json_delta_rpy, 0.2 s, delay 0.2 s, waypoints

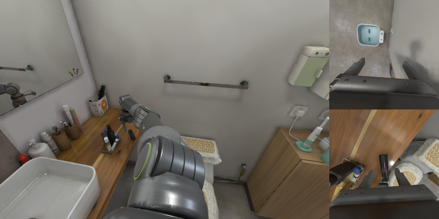R 426 -739 76, 0 0 -100, -79 -62 0, 61. L 607 427 177, 0 0 -100, 0 -100 0, 110. Camera 74 -89 699, 16 -82 -56, -98 -19 0

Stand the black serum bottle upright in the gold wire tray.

{"right": {"position": {"x": -0.5, "y": -0.4, "z": -35.8}, "rotation": {"roll": -0.1, "pitch": -0.1, "yaw": 0.0}}, "left": {"position": {"x": -0.1, "y": 0.1, "z": -36.4}, "rotation": {"roll": -0.1, "pitch": -0.2, "yaw": 0.0}}}
